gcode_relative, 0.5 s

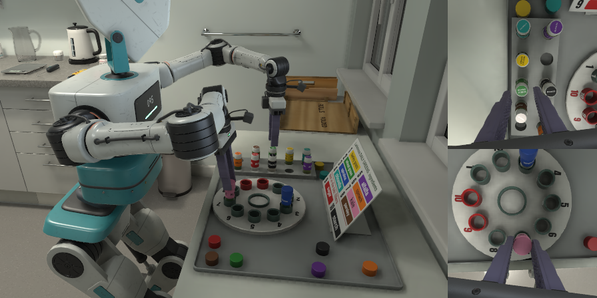R 372 -24 93, 15 -2 -99, -17 -99 0, 32. L 494 250 111, 0 0 -100, 17 -98 0, 41. Base. Camera 490 -912 642, -13 89 -44, 99 14 -1

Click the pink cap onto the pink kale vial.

T1 G91 G1 X0.4 Y0.2 Z-13.3 A0.0 B0.0 C0.0 S0.0
T2 G91 G1 X-0.2 Y1.0 Z0.0
